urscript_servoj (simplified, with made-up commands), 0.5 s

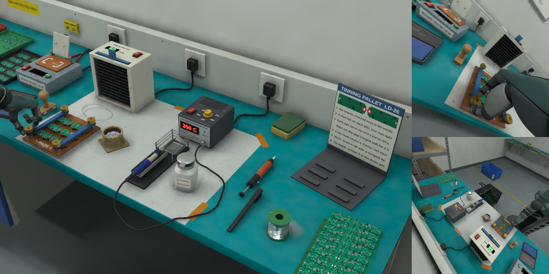R joints -40 29 133 -20 0, 400 300 48, 0 0 -100, 77 63 0, 10, tips 14 28 124, 16 63 125, 7 45 71. Torso joints 574. Base. Camera 832 -947 917, 6 80 -60, 100 -7 0
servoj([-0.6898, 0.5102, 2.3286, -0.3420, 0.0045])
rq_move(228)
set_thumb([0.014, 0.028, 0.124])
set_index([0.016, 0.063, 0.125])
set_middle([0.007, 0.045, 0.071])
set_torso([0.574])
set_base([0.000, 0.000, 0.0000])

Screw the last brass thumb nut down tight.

servoj([-0.6904, 0.5084, 2.3278, -0.3390, 0.0054])
rq_move(217)
set_thumb([0.003, 0.027, 0.124])
set_index([0.027, 0.064, 0.125])
set_base([0.000, 0.000, 0.0002])
